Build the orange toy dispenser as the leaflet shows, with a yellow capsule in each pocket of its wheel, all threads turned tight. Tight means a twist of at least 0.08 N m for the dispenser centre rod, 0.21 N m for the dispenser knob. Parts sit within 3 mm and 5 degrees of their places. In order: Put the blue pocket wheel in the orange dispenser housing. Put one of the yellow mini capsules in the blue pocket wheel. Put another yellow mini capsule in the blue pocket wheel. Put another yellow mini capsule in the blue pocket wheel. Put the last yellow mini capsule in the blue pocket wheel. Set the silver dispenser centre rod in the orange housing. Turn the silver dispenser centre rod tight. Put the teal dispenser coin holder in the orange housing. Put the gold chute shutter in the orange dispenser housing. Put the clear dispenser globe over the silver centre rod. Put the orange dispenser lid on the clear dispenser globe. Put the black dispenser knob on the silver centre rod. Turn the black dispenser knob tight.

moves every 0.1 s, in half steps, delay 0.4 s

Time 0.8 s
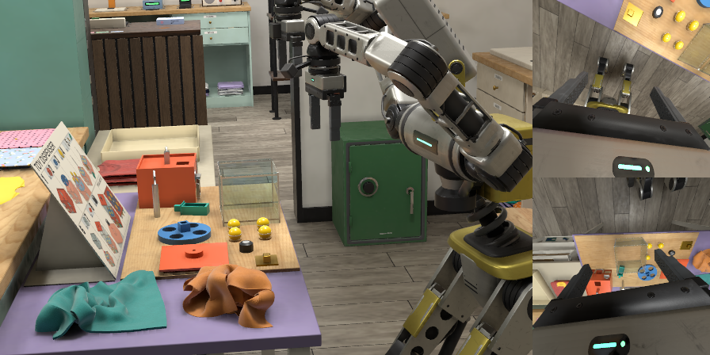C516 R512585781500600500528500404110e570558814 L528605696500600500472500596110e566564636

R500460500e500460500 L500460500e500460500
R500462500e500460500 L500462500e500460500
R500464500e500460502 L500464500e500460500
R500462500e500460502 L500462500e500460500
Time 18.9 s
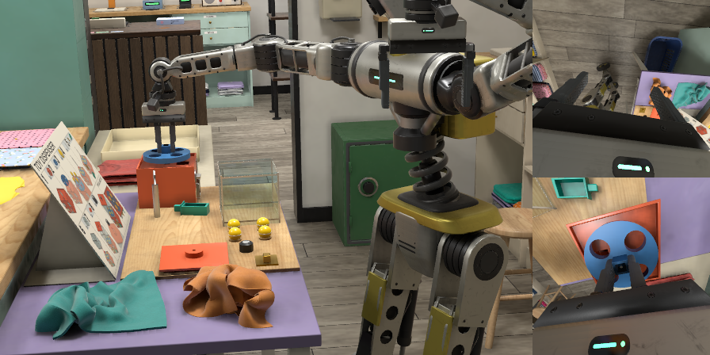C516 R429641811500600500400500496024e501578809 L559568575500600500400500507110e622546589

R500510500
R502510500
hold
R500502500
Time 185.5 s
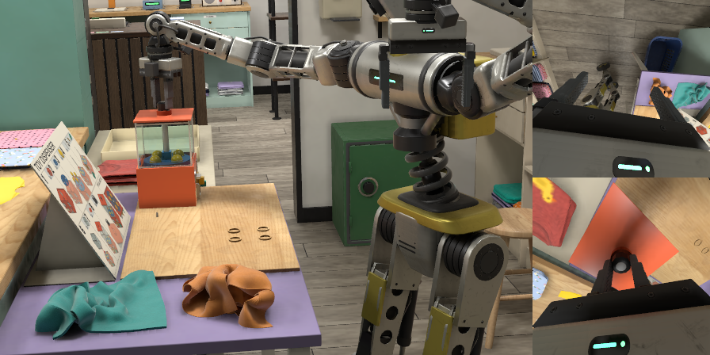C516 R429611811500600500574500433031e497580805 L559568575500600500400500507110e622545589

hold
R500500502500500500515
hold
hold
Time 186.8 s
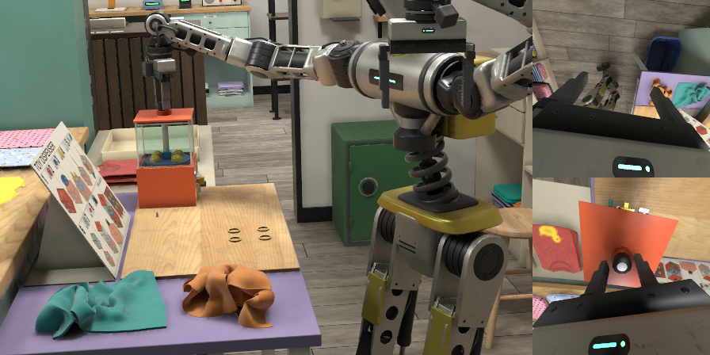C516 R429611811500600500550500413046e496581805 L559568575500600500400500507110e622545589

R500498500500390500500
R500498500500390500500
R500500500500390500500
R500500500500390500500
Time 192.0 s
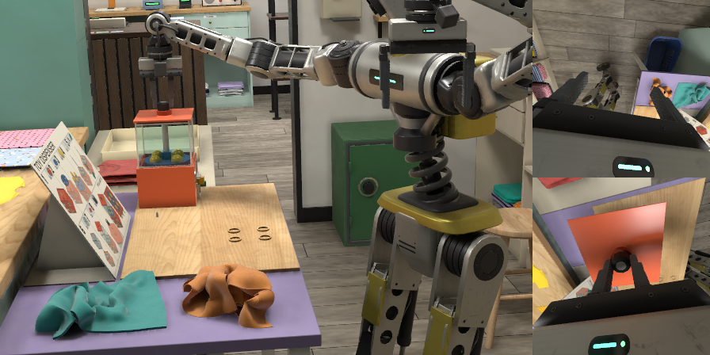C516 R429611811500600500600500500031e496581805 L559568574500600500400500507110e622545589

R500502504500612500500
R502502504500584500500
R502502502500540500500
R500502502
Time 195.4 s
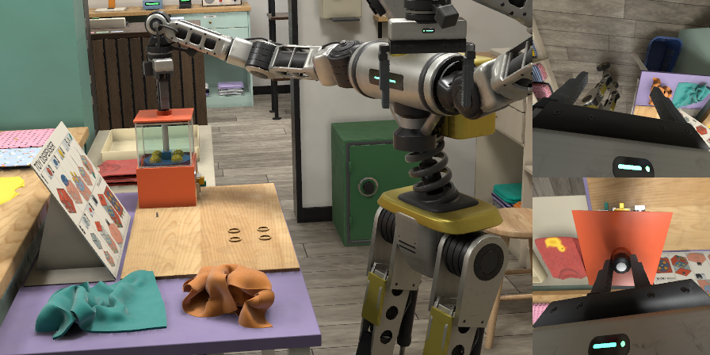C516 R429611811500600500527500404031e496581805 L559568575500600500400500507110e622545589

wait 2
R502478500500498500500
R504456498500496500500
R510456492500492500500e502480504
R518470490502488500500e518474518 Le502498500
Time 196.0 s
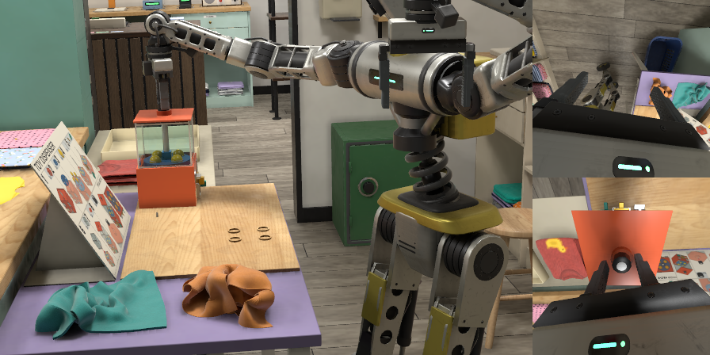C516 R429611811500600500526500403046e496581805 L559568575500600500400500507110e622545589

R522476490502486500500e524476522 Le500500502
R522476490500484500500e522478518 Le500502502
R522476490498486500500e520482514
R520482490498488500500e520486512
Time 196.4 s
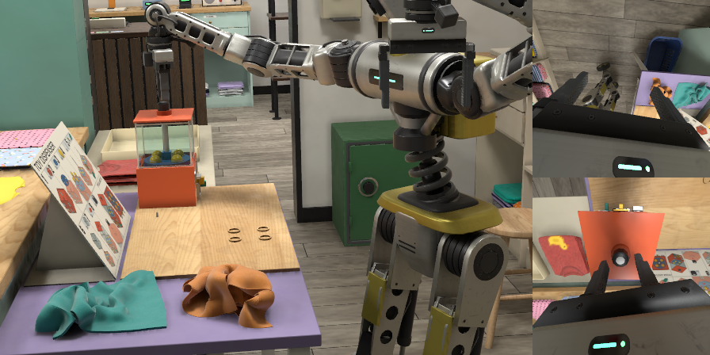C516 R430604810500600500529500404046e495578804 L559568574500600500400500507110e622545589

R518490492500488500500e514490510
R516492492500488500500e514492510 Le500500502
R516492492500490500500e512492508
R516490492500490500500e512496508
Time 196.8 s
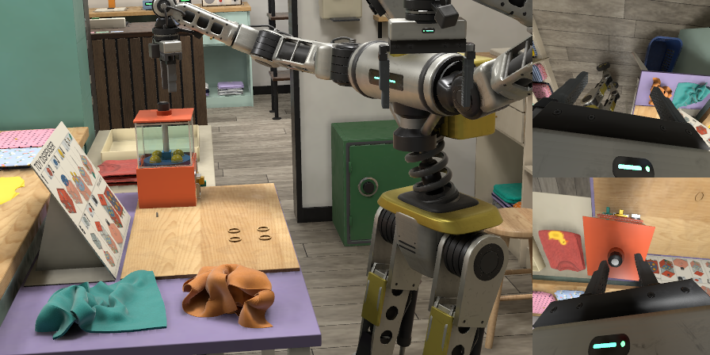C516 R434598808499600500539501408046e500574808 L559568575500600500400500507110e623545589

R514496494500492498500e510494506 Le500498502
Re506496502
hold
hold
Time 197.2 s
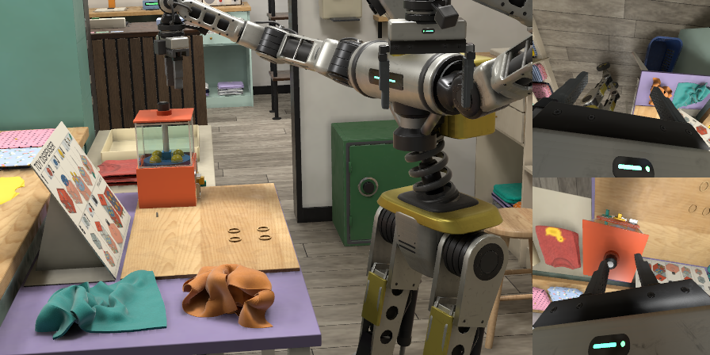C516 R438596806499600501547501412046e504572811 L559568575500600500400500507110e623544590

hold
hold
hold
hold
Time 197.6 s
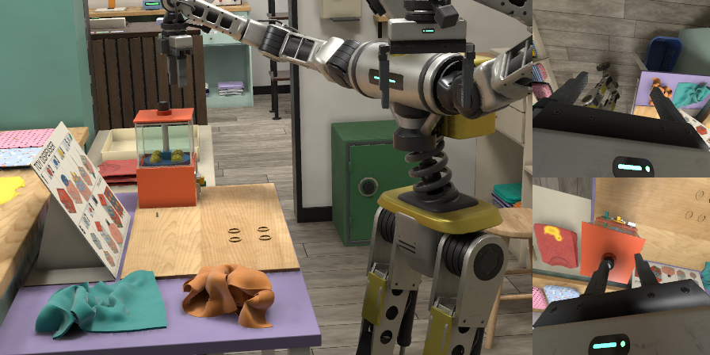C516 R440596806500600500550500413046e505571812 L559568575500600500400500507110e623544590

hold
hold
hold
hold
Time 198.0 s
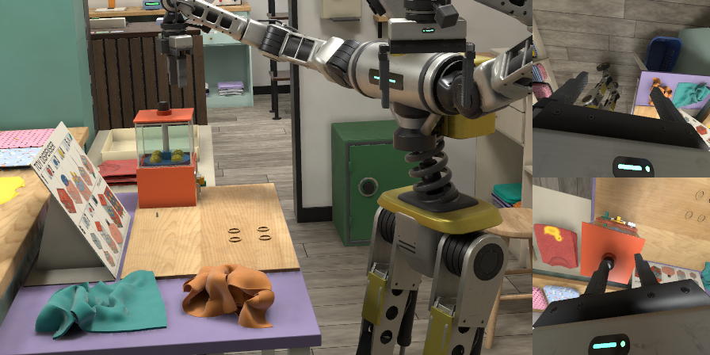C516 R440596806500600500550500413046e505571812 L559568575500600500400500507110e623544590

hold
hold
hold
hold
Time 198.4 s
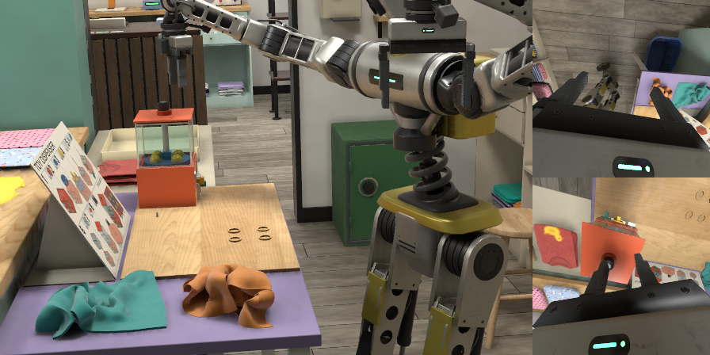C516 R440596806500600500550500413046e505571812 L559568575500600500400500507110e623544590

done
